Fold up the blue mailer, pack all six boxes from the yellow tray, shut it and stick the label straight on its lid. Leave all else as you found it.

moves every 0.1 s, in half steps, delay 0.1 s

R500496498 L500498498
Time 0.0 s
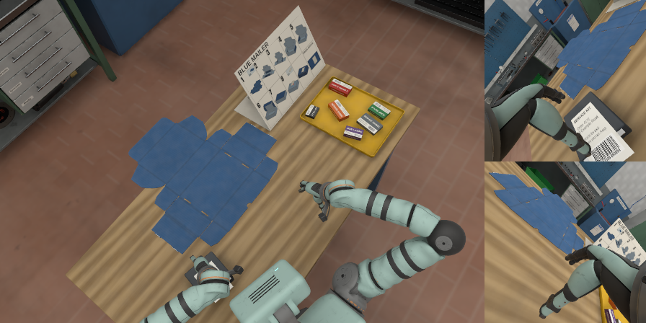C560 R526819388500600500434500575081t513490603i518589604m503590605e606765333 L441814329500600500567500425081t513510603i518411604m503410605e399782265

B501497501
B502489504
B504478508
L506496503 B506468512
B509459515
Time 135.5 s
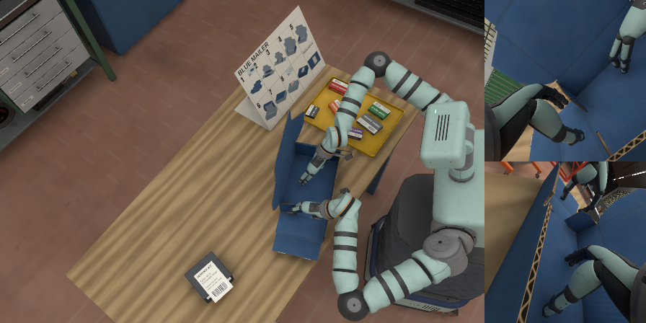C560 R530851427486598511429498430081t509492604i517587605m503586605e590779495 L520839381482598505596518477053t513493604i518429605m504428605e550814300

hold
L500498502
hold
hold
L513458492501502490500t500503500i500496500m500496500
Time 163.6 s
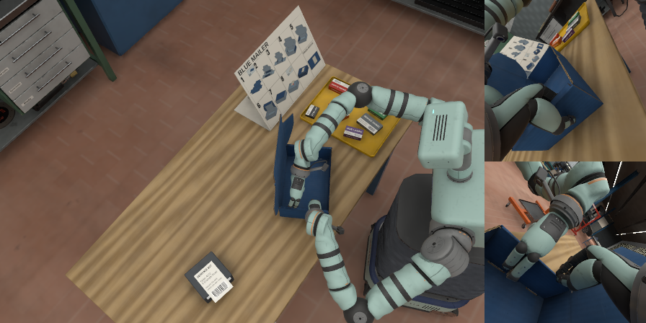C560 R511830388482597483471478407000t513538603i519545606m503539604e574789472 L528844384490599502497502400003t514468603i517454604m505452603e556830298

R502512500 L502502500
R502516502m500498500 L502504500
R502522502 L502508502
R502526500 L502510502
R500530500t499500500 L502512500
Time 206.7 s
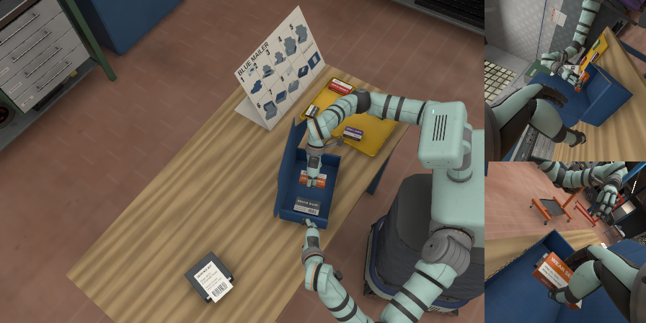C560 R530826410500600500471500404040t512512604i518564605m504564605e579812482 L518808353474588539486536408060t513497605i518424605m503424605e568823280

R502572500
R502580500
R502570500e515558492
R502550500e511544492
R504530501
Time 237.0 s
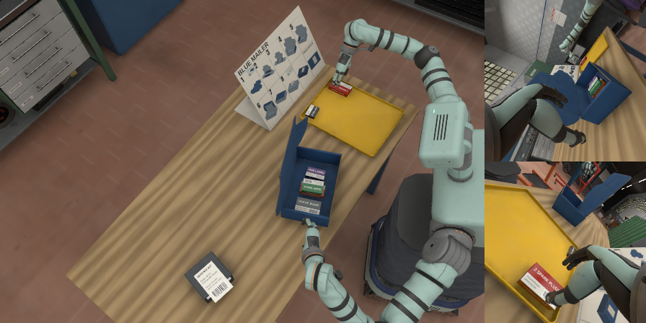C560 R568836527500600500441500420056t513505605i518573605m503574605e647808524 L518808353474588539486536408060t513497605i518424605m503424605e568823280

R502538498
R502530498
R502524498
R502518498
R502508498
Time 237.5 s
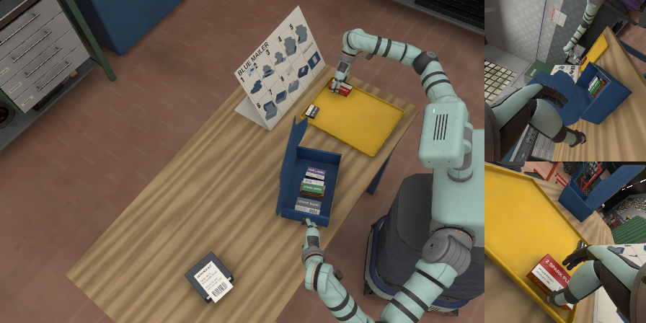C560 R568847527500600500441500419056t513505605i518574605m503574605e647815523 L518808353474588539486536408060t513497605i518424605m503424605e568823280

Rt500499500
Rt500498500
hold
Rt500502500i500497500m500497500
Rt500504500i500494500m500495500
Rm500495500
Rt500499500i500495500m500495500
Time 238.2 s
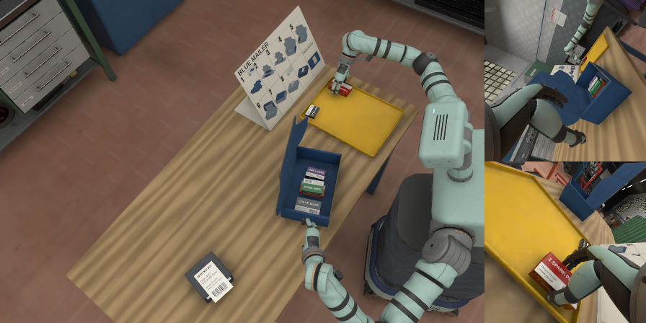C560 R568848527500600500441500419052t513507605i518571605m503571605e647816523 L518808353474589539486536408060t513497605i518424605m503424605e568823280

Ri500495500m500495500
Ri500495500m500495500
Ri500495500m500495500
Ri500495500m500495500
Ri500501500m500495500
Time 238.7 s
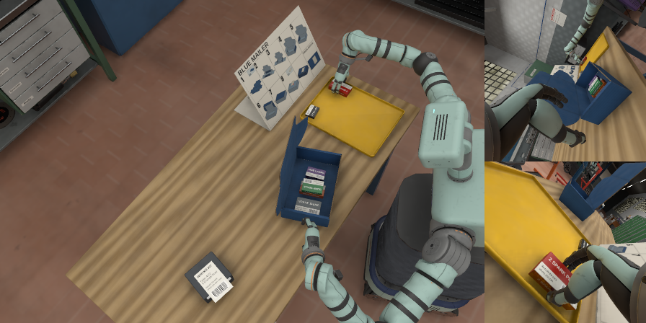C560 R568848527500600500441500419045t513507605i518564605m503565605e647816523 L518808353474588539486536408060t513497605i518424605m503424605e568823280

Rt500504500i500499500m500499500
Rt500511499i500495499m500498499
Rt501518498i500490498m500496498
Rt501518498i500490498m500495498
Rt501518498i500488498m500492498
hold
Ri499488498
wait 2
R502492498
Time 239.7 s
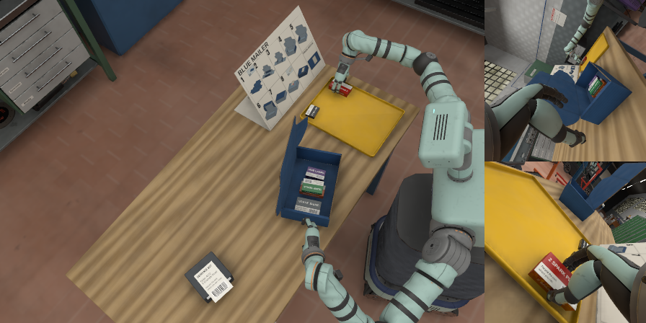C560 R568848527500600500441500419041t513508605i518561605m503562605e647816523 L518808353474589539486536408060t513497605i518424605m503424605e568823280

R502474498
R503456496
R501456492500498500500
R498462484
R494466471500498500500
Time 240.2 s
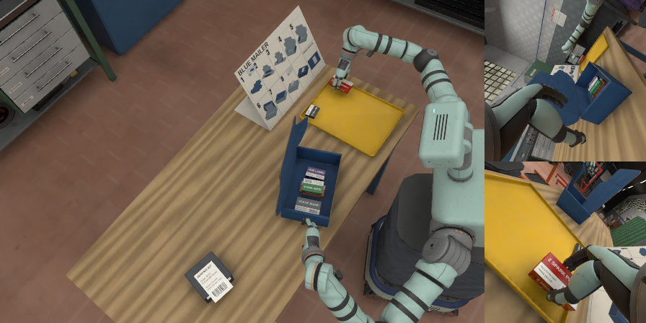C560 R568841526500600500442500419041t513508605i517561605m503562605e647811523 L518808353474588539486536408060t513497605i518424605m503424605e568823280

R492470460500496500500
R489472450498496502500
R487472439498494502500
R482472429500492500500
R481474420500492500500
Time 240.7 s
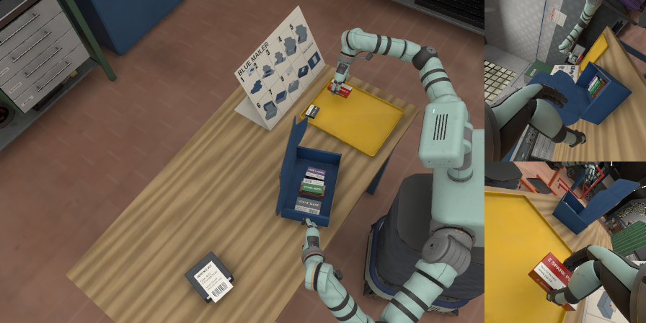C560 R564833513500600500445500416041t513508605i517561605m503562605e645808524 L518808353474589539486536408060t513497605i518424605m503424605e568823280

R478476414500492502500
R477478410498492502500
R475480405498492500500
R474480403498492500500
R472482401498492502500e430520484
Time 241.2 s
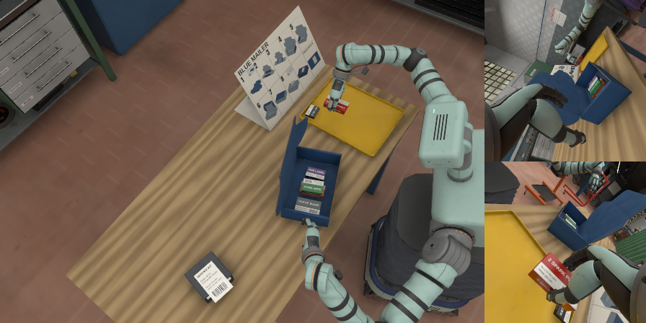C560 R558828488501600500452501412041t513508605i517561605m503562605e635808523 L518808353474589539486536408060t513497605i518424605m503424605e568822280

R472484399500490502500e424522479
R472488401500490502500
R472488403498492502500t500518497
R473490405498494502500
R472492411498494502500
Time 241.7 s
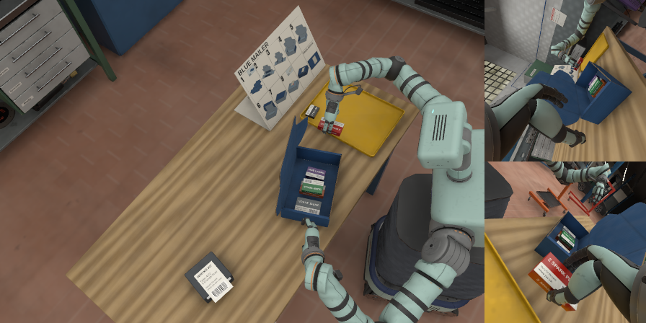C560 R549825461500600500459501409041t513508604i517561605m503562605e616811517 L518808353474589539486536408060t513497605i518424605m503424605e567823280

R472496411498494502500
R472498411500494500500
R469498407500494500500
R466498402498492502500e427512433
R466498400498492502500e430512425
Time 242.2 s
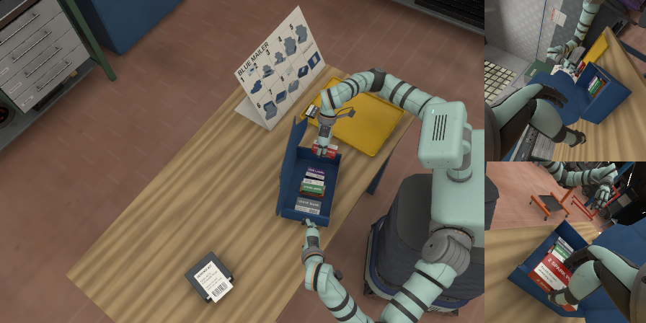C560 R541825436501600500465501406041t512508604i517561605m503562605e597812505 L518808353474589539486536408060t513497605i518424605m503424605e567823280

R466498400500494502500e436506422
R466498402500496502500
R467500404498496502500
R468500411498494502500
R471500419499494504500
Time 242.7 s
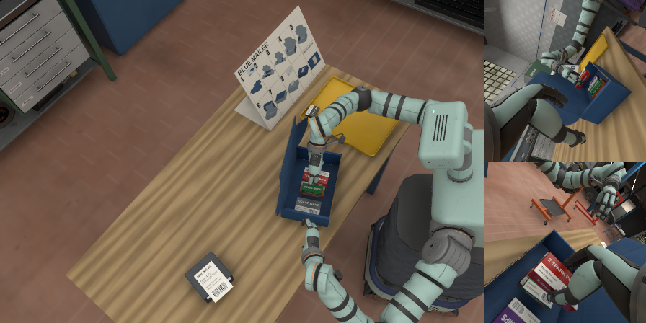C560 R531826409501600500470500404041t512508604i517561605m503562605e580812484 L518808353474589539486536408060t513497605i518424605m503424605e568822280

R476500430499496504500
R482498443
R490496468500498502500
hold
hold
